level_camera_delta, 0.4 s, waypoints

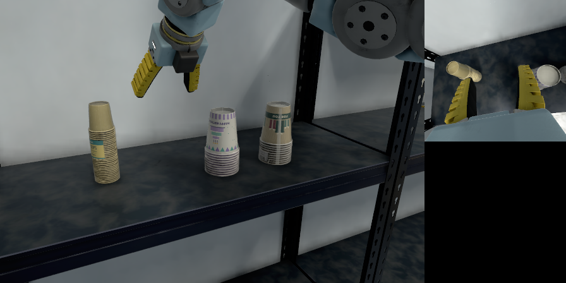R -89 127 624, -31 76 57, 88 0 47, 78. Camera 316, 0 35 94, 100 0 0

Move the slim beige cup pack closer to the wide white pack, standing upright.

R404504460500489500499
